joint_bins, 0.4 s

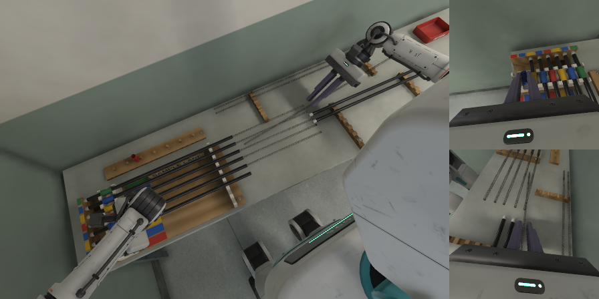R joints 55 63 -58 74 -62 82 -87, 485 -313 48, 0 68 -73, 100 -1 0, 14. L joints 116 60 -133 122 64 -101 -36, 393 459 94, 8 68 -73, 99 -11 0, 16. Torso joints 269. Base. Camera 201 147 775, 37 -13 -92, -50 -86 -8

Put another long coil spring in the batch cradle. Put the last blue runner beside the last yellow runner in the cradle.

121 123 126 127 126 119 124 28 128 128 128 128 128 128 128 24 128 128 128 128
